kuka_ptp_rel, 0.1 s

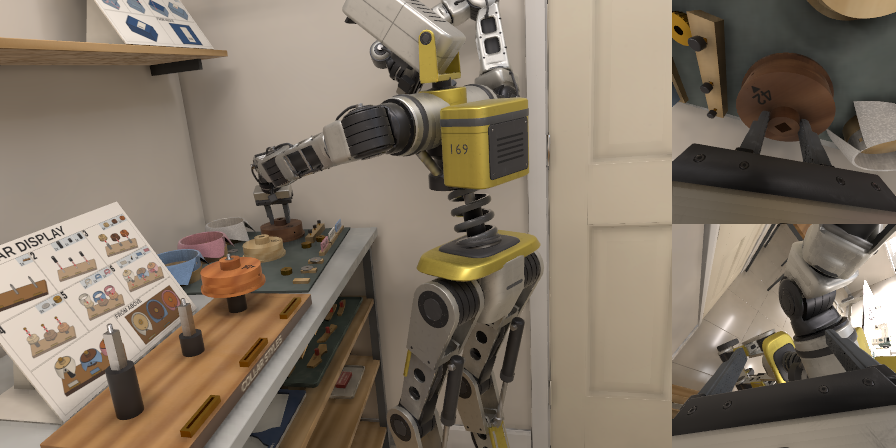R joints 163 20 -139 117 -4 109 144, 177 -161 392, -73 -24 -64, -69 19 70, 110. L joints 74 8 -71 36 75 -66 -21, 658 78 71, 26 -27 -93, 71 70 0, 41. Torso joints 452. Base. Camera -732 933 467, 76 -59 -26, -63 -77 -11

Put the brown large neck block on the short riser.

R: PTP_REL {A1 -0.12, A2 -0.15, A3 0.03, A4 0.04, A5 0.02, A6 -0.20, A7 0.01}
L: PTP_REL {A1 0.92, A2 5.03, A3 -2.32, A4 8.06, A5 1.84, A6 -0.83, A7 4.19}
L: GRIP(31.2)
SET_torso({t1 1.0})
